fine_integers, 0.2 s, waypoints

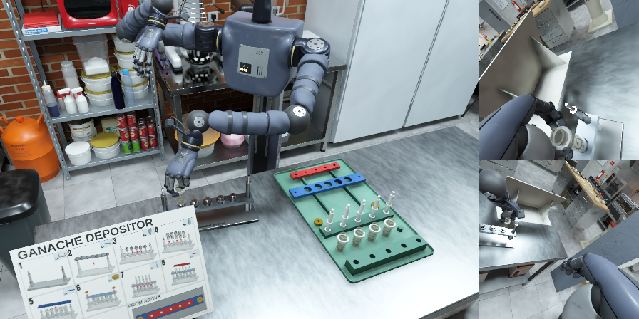R 380 -271 402, 0 0 -100, 100 0 0, 96, tips 15 -12 123, 21 106 124, 4 106 125, -13 107 122, -28 104 102. L 664 -22 158, 0 2 -100, -99 12 0, 28, tips 15 -24 124, 23 -67 125, 6 -68 125, -10 -43 56, -22 -42 51. Base. Camera 1364 475 914, -74 -31 -60, -40 92 2
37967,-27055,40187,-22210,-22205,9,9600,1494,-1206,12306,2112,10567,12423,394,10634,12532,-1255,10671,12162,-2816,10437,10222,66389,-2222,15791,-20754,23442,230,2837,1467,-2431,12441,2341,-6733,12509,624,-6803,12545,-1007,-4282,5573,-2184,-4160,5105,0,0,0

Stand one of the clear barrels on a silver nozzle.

37933,-27038,40205,-22209,-22212,2,9600,1492,-1200,12307,2112,10562,12425,393,10631,12533,-1256,10666,12164,-2816,10434,10224,66398,-2229,15273,-20746,23437,213,1283,1511,-3450,12240,2278,-6250,12367,613,-6219,12329,-1024,-4306,5533,-2147,-4157,5113,0,2,-2
